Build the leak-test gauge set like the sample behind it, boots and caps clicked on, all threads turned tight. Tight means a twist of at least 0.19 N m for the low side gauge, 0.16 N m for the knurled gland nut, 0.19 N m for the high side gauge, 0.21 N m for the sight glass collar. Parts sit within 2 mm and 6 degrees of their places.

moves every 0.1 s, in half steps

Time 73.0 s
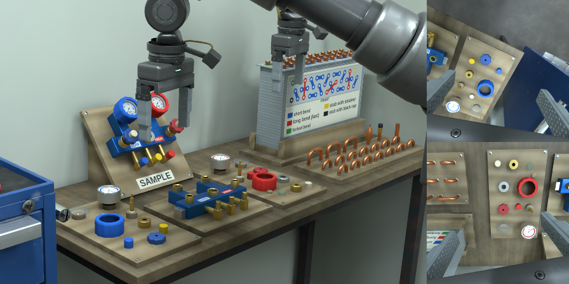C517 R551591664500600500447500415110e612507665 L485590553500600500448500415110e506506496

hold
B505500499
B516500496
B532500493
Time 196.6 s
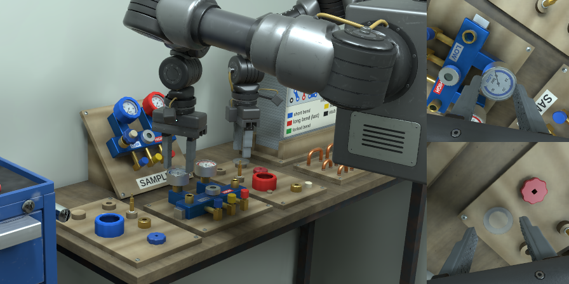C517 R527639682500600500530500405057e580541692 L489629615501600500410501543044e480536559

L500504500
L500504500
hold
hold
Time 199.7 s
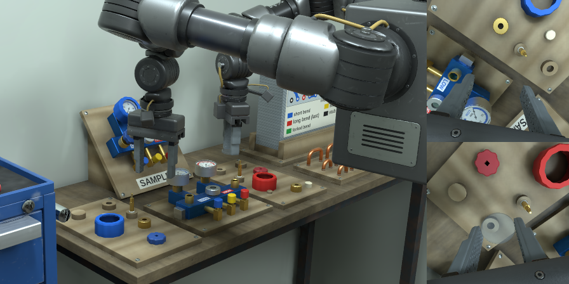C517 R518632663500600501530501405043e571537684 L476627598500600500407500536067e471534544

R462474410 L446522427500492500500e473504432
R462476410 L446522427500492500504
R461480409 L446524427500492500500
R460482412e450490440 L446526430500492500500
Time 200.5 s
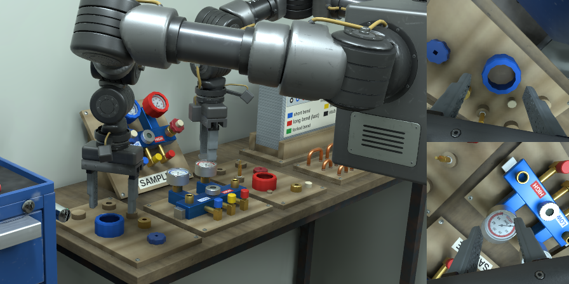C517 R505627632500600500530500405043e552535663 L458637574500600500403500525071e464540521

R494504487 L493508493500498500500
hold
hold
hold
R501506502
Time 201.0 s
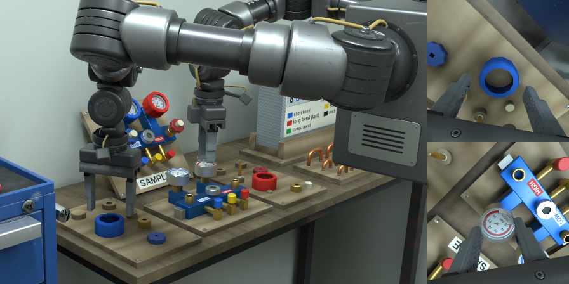C517 R504627631500600500530500405043e551535662 L457638573500600500403500525071e463540520

R501510502
R501512502
R500508500
R500506500
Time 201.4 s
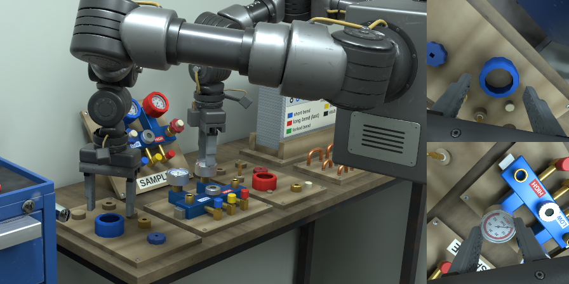C517 R504629631500600500530500405043e551537662 L457638574500600500403500525071e463540520

R502504499
hold
R500500500
hold
hold
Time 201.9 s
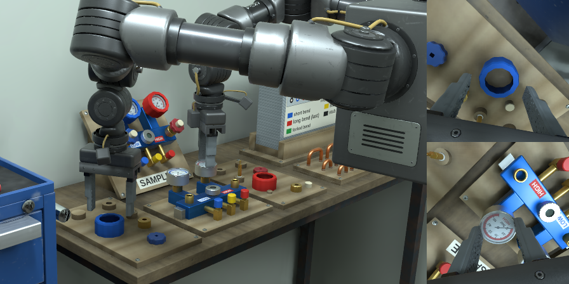C517 R504630631500600500530500405043e551537662 L457638574500600500403500525071e463540520

L500516500
R500500500500500500512 L498532501
L498540501
L498536501
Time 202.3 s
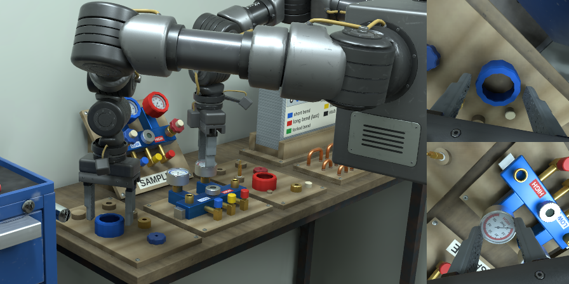C517 R504630631500600500530500405043e551537662 L457644574500600500403500525071e463544521

L499526498
L500514500
hold
hold
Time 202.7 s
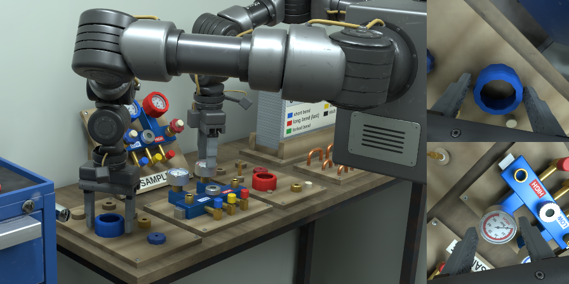C517 R504630631500600500530500405055e551537662 L457647574500600500403500525071e463547521

hold
L500500500500500500477
hold
hold
hold
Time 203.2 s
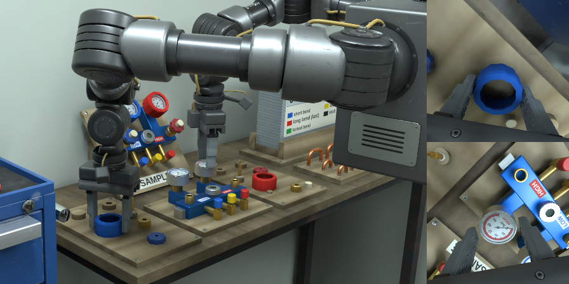C517 R504630631500600500530500405055e551537662 L457647574500600500403500525058e463547521

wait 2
R502490499 L502486499
R503480501500498500500 L504470502
R516476506500484500500 L510454512
R532480513500470500504 L522446526
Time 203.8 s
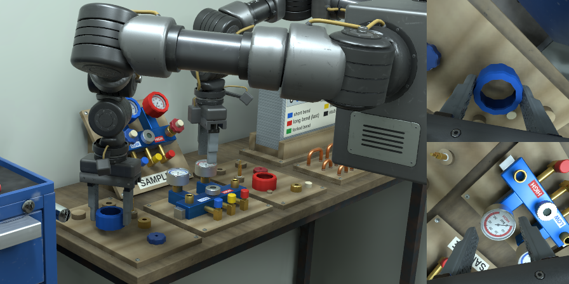C517 R505627631500600500535500406055e552535663 L458642574500600500403500525058e463543521

R549492521500464500500 L536442548e510460534
R562504527500464500504 L547444562e516460554
R568514528499462498500 L555450572500502500500
R565518527499462498504 L557458575
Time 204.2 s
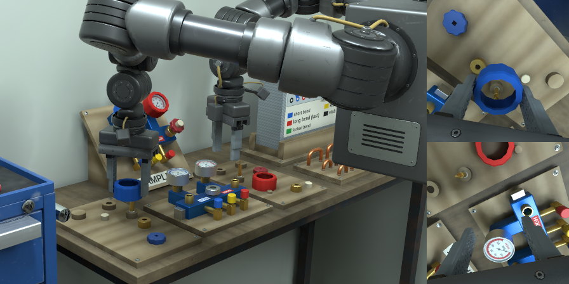C517 R517627636500600500558500418063e559533672 L467631586500600500403500525058e466536530

R564522526500462500500 L557466575
R564524526500462500504e536504538 L558470577
R562526527500464500500e538502537 L560476578500502500500
R561528525500464500500 L562482579
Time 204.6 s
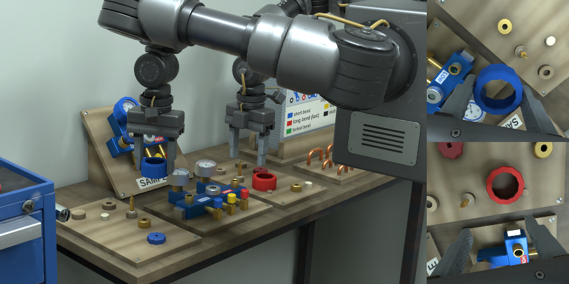C517 R530632641500600500578500437071e567534680 L479624602500600500403500526058e472533545

R552526522499462498500 L554492570e540492570
R541524516499464498500 L543500556e534496557
R528520511500470500500 L528510537e522508538
R515516505500478500500 L515514519
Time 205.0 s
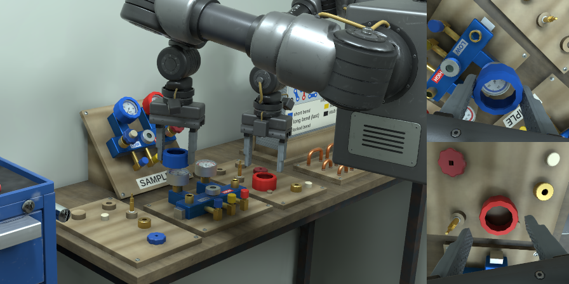C517 R539637645500600500591500458071e572536685 L488624614500600500404500526058e479533557

R506508501500486500500 L505510508
L501504502500502500500
hold
hold
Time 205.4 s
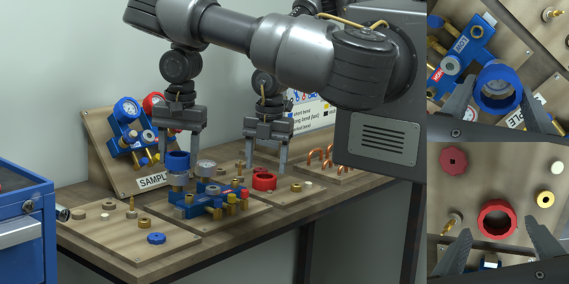C517 R540638645500600500593500464071e573537686 L489625615500600500404500527058e480534559

L500504500
L500512500
L502516499
L502516499
